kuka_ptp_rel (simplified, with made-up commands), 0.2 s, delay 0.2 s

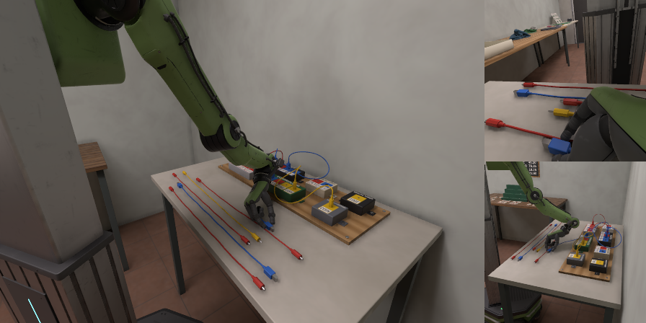R joints 20 15 39 -112 -144, 270 -377 814, -38 -53 -76, -82 57 1, 9, tips 15 30 125, 15 64 125, 7 44 74, -10 40 66. Torso joints 868. Base. Camera -330 -516 1258, 88 32 -36, 34 -94 -2

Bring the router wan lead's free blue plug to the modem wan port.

PTP_REL {A1 0.04, A2 0.01, A3 -0.10, A4 0.05, A5 -0.03}
GRIP(0.8)
SET_thumb({thumb_x -0.2, thumb_y 1.6, thumb_z 0.0})
SET_index({index_x -0.6, index_y 2.1, index_z 0.6})
